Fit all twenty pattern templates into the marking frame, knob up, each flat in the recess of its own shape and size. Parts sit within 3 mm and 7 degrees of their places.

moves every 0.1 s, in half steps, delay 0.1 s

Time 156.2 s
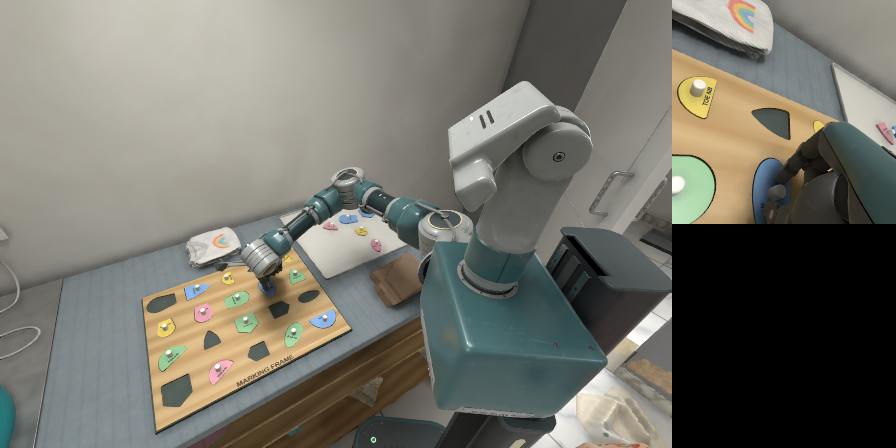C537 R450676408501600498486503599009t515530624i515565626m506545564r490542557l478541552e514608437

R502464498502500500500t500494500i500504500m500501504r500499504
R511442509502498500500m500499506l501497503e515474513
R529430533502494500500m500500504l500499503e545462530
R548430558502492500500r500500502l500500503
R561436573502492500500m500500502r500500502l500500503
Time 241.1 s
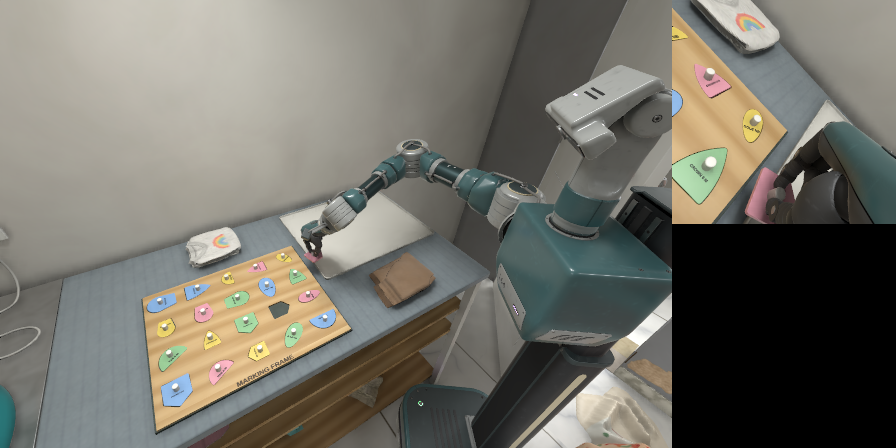C537 R481663422500600500434500575002t515534624i516557626m507545564r490542558l478541552e555600462

R450506396500516500500e412508414
R450504396500516500500
R450502398500516500500
R452506400500516502500
R455508406500516502500
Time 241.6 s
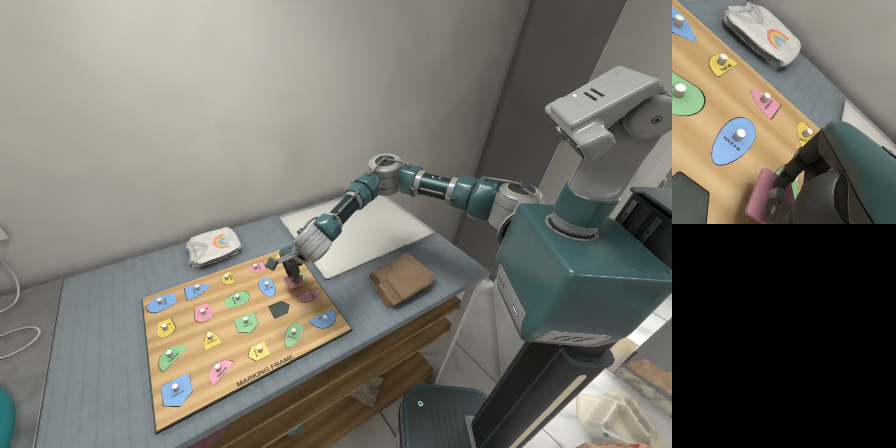C537 R468665397500600500445500584002t515534624i516557626m507545564r490542558l478541552e535603438

R465514425500512502500e460514413
R475516448500508500500e474512434
R490512475t502508498r499501500e487506465
R497504490500502500500
hold
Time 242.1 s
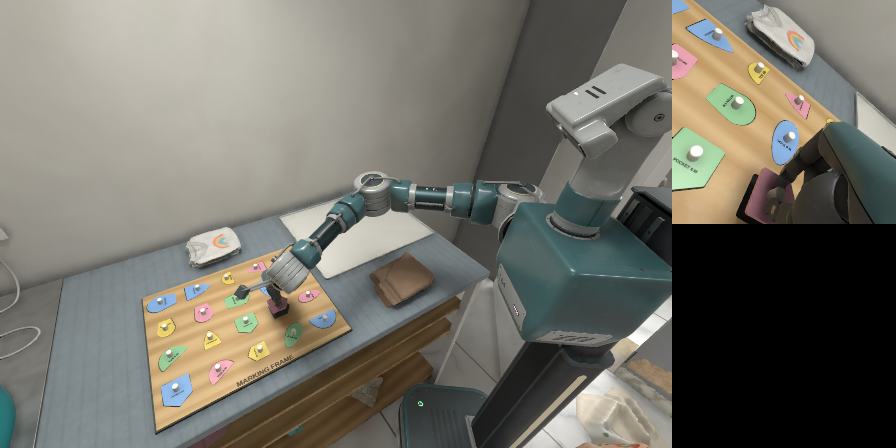C537 R461668385500600500451500587002t516534624i516557626m507545564r490542558l478541552e529605425

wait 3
R502498500
hold
R502500500
hold
hold
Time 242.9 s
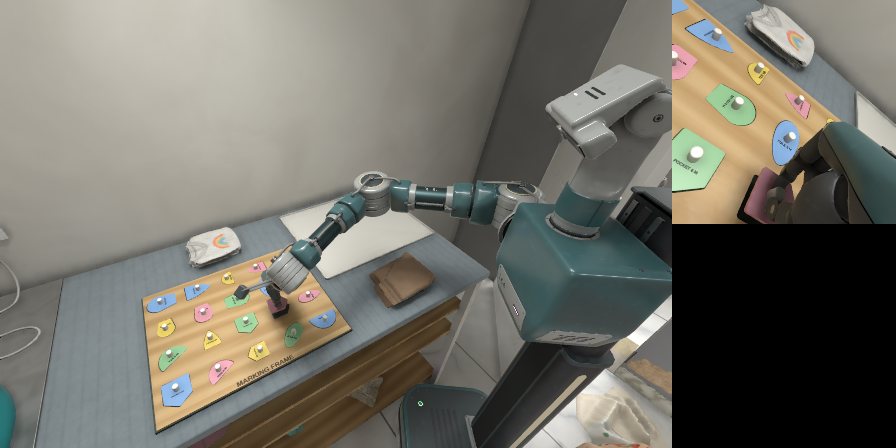C537 R461668386500600500451500587002t516534624i516557626m507545564r490542558l478541552e529605425

hold
R502508500499498490500
R502516502498496480500
R500522502496496478500
R500522500496496482500
R502518500499496488500
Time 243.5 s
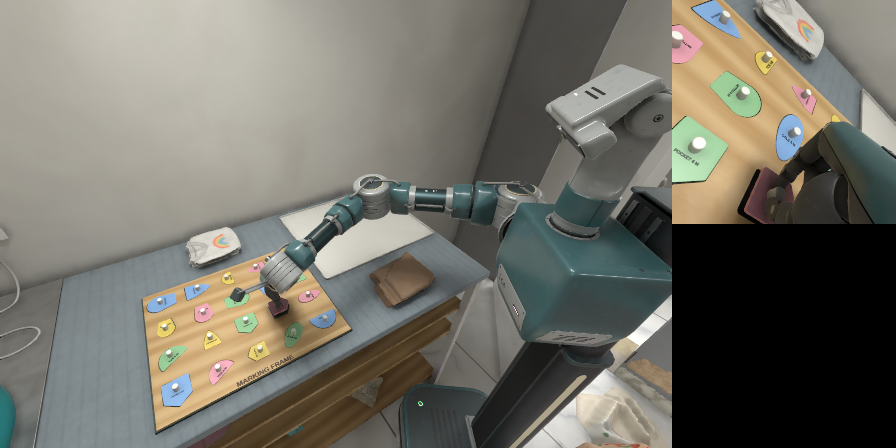C537 R462672386512599498450508586002t516534624i516557626m507545564r490542558l478541552e528607422

R502510498
R498504498
R498502500501502506500
R502506500506502518500
R510508497509500527500
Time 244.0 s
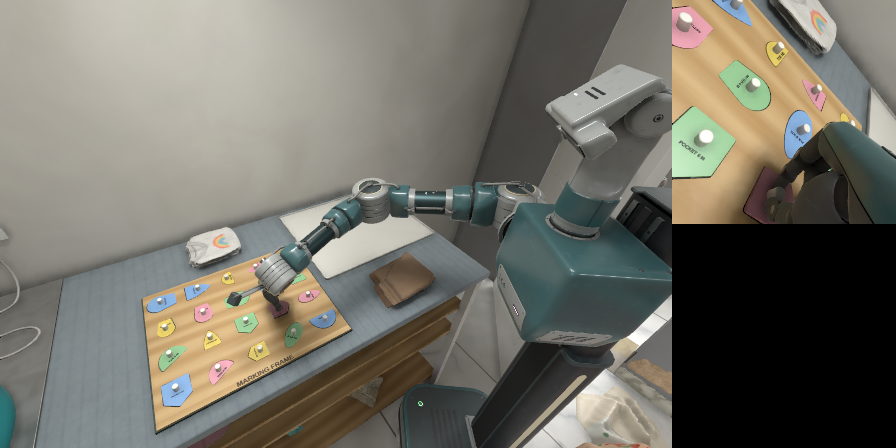C537 R461675386511599499449506586002t516534624i516557626m507545564r490542558l478541552e528609422

R510506495506500522500
R506502497501500510500
hold
hold
Rt500505498i501494498
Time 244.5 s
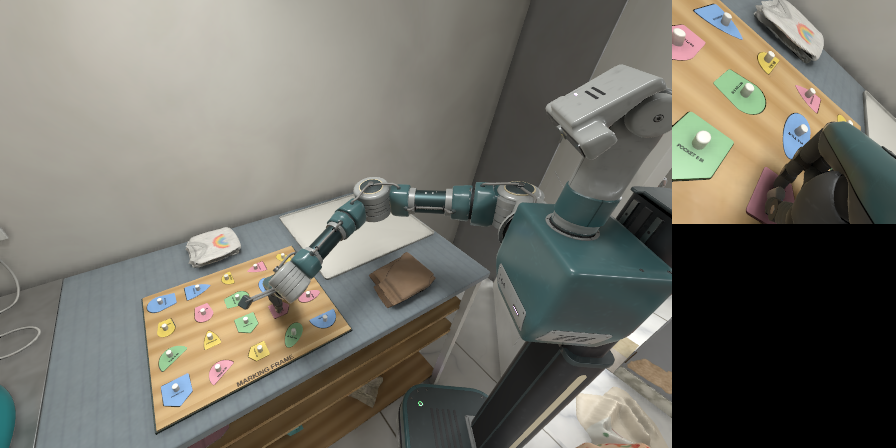C537 R462675386501600501448500586002t516534624i516557626m507545564r490542558l478541552e529609424

Rt500502499i500498499
Rt500499500i500501500
Rt500499500i500502500
Rt500498500i500502500
Rt500498500i499502500
Rt500496500i499506500m500500502r500499501l500499501
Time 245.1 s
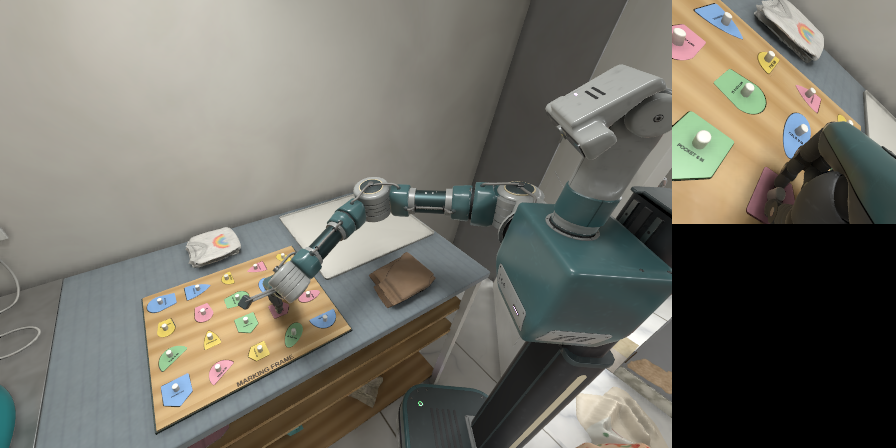C537 R462675386502600501448500586005t515532624i516560626m507545564r490542558l478541552e529609424

Rt500498500i499505500m500499505r500500503l501498503
Rm500500504r500500504l501498503
Ri500501500m500499506r500500504l501498503
R502494498t500498500i500502500m500499505r500500503l500500504
R502474498t500493500i500507500
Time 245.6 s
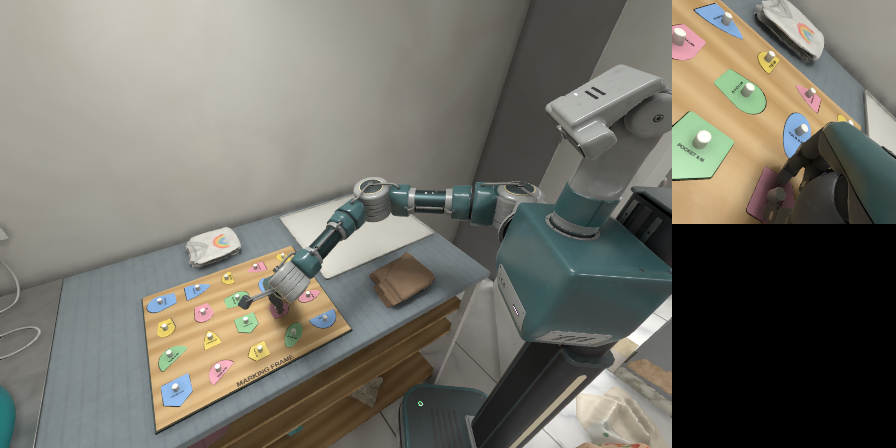C537 R462675386502600501448500586010t515529624i515565626m507543572r490542563l479539556e529609424

R500448498t500487500i500512500m499500502r500500502l500501503e496470502
R500418500t500484500i500516500e497456506
R502398498t500485500i500514500l501500501e497448506
R502392498r500499501e499444506
R502398498
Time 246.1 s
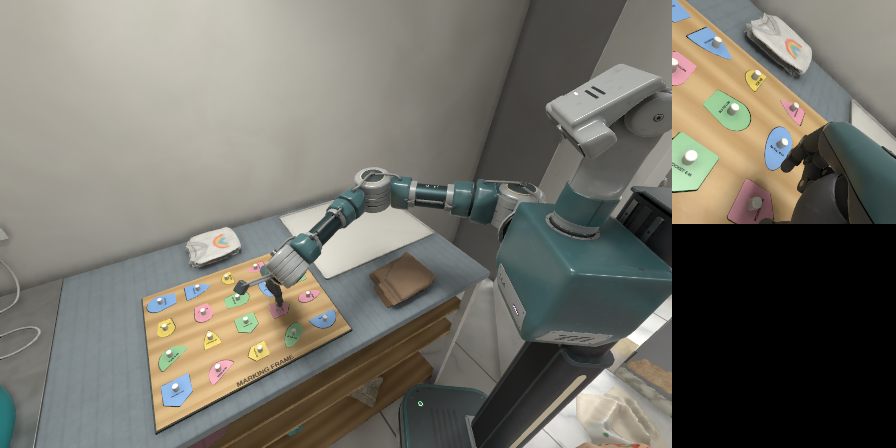C537 R462655386501600501448499586039t515509624i515584626m506543574r490541565l479539559e529598426

R502420498r500499501
R502446498
R502474498
R502490498
hold
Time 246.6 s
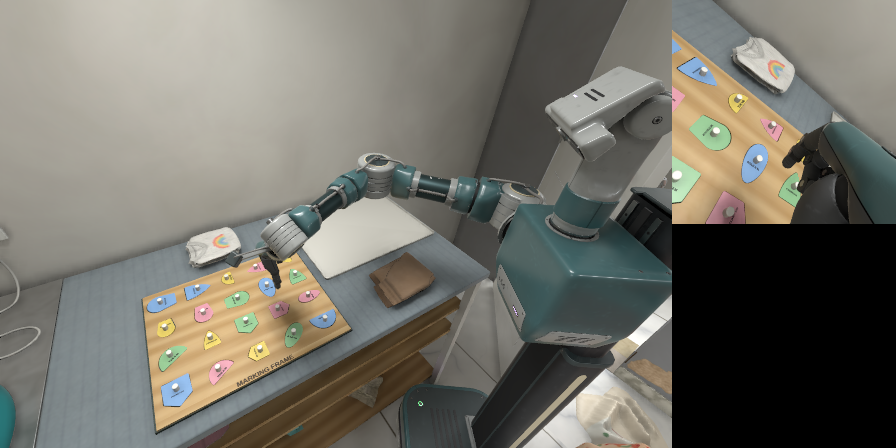C537 R462643386502600501448500586042t515508624i515585626m506543574r490540566l479539559e529592427

hold
hold
hold
hold
hold
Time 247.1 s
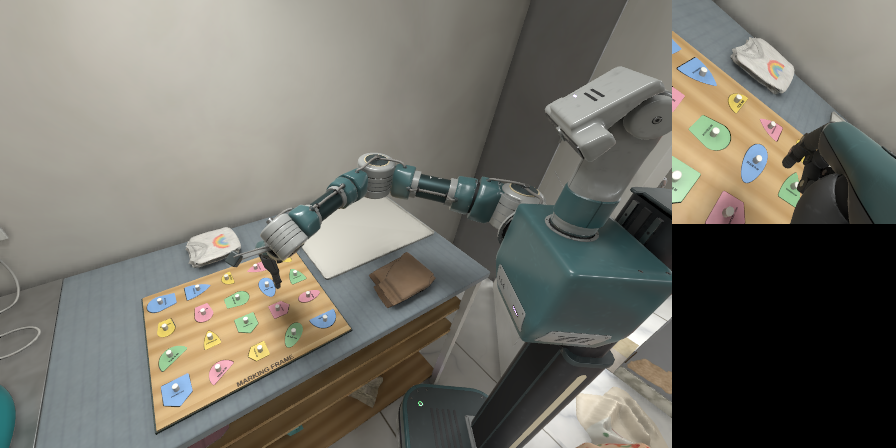C537 R462643386502600502448499586042t515508624i515585626m506543574r490540566l479539559e529592427

hold
hold
hold
hold
hold
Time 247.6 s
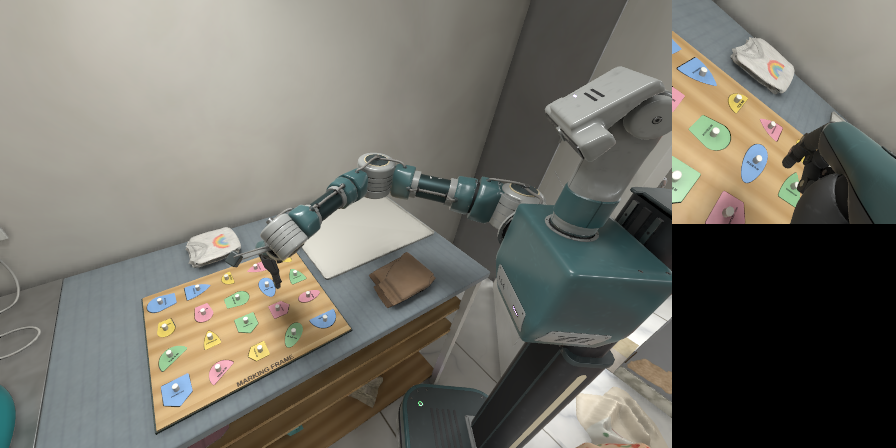C537 R462643386502600502448499586042t515508624i515585626m506543574r490540566l479539559e529592427

done
